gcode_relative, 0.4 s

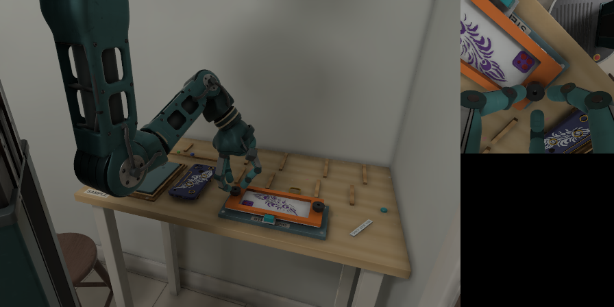R 329 87 67, -1 0 -100, -83 56 1, 30, tips 0 -24 151, 20 11 150, -20 11 150. Base. Camera 28 -495 483, 40 80 -46, 89 -45 0

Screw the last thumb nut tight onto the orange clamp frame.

G91 G1 X0.3 Y-1.1 Z-8.2 A0.2 B0.2 C24.1 S39.5
M100 (thumb) 0.0 -12.5 5.6
M100 (index) 16.0 9.3 7.8
M100 (middle) -15.1 8.3 7.8
